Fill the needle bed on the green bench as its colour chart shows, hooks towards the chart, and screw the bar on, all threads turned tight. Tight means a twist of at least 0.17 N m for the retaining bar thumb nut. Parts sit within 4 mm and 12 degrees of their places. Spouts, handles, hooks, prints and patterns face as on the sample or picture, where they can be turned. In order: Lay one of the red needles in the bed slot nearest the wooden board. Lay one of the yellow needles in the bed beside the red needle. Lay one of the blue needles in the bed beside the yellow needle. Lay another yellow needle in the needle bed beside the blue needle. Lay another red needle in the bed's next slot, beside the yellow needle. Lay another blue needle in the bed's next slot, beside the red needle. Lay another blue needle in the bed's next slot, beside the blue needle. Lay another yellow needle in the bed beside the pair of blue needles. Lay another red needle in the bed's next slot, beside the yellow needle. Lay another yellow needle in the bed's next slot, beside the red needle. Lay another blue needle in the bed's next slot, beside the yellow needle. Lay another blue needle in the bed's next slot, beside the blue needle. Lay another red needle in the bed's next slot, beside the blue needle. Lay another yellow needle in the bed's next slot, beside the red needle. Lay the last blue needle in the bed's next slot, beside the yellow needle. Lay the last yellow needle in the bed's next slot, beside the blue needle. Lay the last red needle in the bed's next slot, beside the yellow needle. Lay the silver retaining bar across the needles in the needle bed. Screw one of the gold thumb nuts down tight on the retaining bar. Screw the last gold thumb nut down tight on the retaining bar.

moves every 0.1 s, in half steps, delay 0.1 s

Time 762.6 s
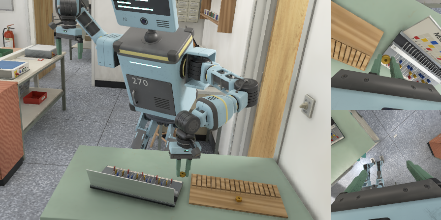C521 R394585614500600500409500542110e378530689 L526665506500600498402500480023e589593551

L375500522502436501500e408502465
L375500522499438502500
L375500522499438502500
L374500524499436502500
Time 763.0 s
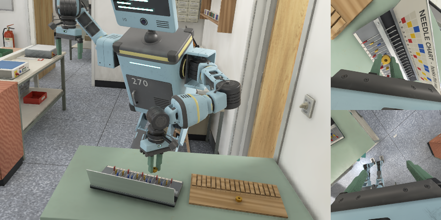C521 R394586614500600500409500542110e378531689 L499665511500600499421499438023e570594544

L375500522500436500500
L373500522500438500500
L372500524499438502500
L377502523498438501500e385504517
